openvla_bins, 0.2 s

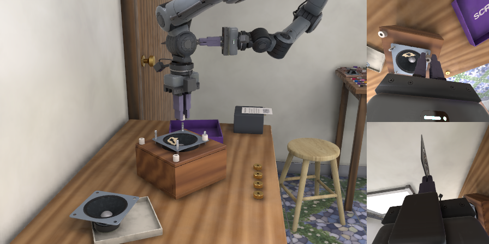R 68 -285 1319, -100 4 -6, 2 94 33, 1. L -4 -23 1097, 1 94 33, 77 -22 60, 14. Base. Camera 508, -2 -94 -33

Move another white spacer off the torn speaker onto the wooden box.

128 128 128 128 128 128 1 130 127 147 128 128 128 1 128 128 128
